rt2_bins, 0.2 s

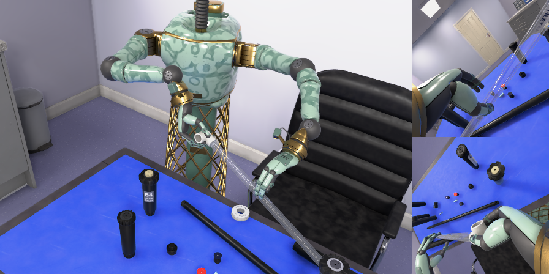R 460 101 249, 38 89 -26, 19 -35 -92, 13, tips 14 26 103, 16 49 104, 5 55 105. L 560 276 187, 27 -25 -93, -84 42 -35, 38, tips 13 -14 104, 17 -65 106, 3 -65 106. Camera 1330 227 848, -82 -12 -56, -18 98 6

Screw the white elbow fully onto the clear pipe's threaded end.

0 128 128 128 128 128 128 254 128 128 128 128 128 128 128 128 128 126 126 121 120 133 128 135 128 128 128 128 128 128 128 128 128
